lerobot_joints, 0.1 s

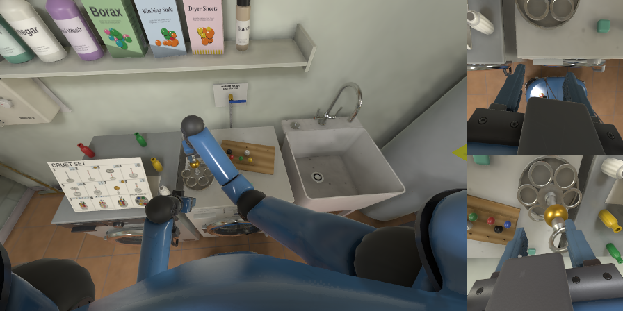R joints -35 34 82 0 -107 -160, 544 114 260, 13 9 -99, -27 96 6, 56. L joints -10 -23 141 0 -92 0, 363 165 218, 42 -8 -90, -18 -98 0, 57. Torso joints 839. Base. Camera 101 -7 904, 56 -5 -83, -8 -100 0
{"right_j1.pos": -35.4, "right_j2.pos": 34.0, "right_j3.pos": 82.3, "right_j4.pos": 0.1, "right_j5.pos": -107.2, "right_j6.pos": -160.2, "right_grip.pos": 59, "left_j1.pos": -9.9, "left_j2.pos": -22.9, "left_j3.pos": 140.5, "left_j4.pos": 0.1, "left_j5.pos": -92.2, "left_j6.pos": -0.4, "left_grip.pos": 60, "t1.pos": 839.3, "forward.pos": 0.0, "left.pos": 0.0, "turn_left.pos": 0.0}

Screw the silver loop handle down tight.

{"right_j1.pos": -35.4, "right_j2.pos": 38.2, "right_j3.pos": 74.8, "right_j4.pos": 0.3, "right_j5.pos": -103.9, "right_j6.pos": -160.2, "right_grip.pos": 60, "left_j1.pos": -9.9, "left_j2.pos": -22.8, "left_j3.pos": 140.5, "left_j4.pos": 0.1, "left_j5.pos": -92.3, "left_j6.pos": -0.4, "left_grip.pos": 60, "t1.pos": 839.3, "forward.pos": 0.1, "left.pos": 0.1, "turn_left.pos": 0.0}
